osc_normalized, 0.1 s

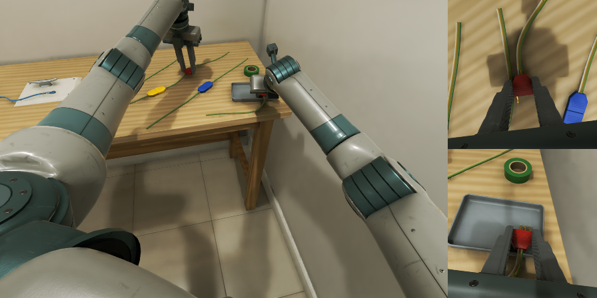R 790 304 23, 59 39 -71, 56 -83 0, 31. L 756 617 35, 16 5 -99, 32 -95 1, 31. Camera 122 46 524, 55 35 -76, 54 -84 0

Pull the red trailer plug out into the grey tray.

[0.000, 0.000, 0.000, 0.000, 0.000, 0.000, 1.00, 0.000, 0.003, -0.006, 0.000, 0.000, 0.000, 0.67]
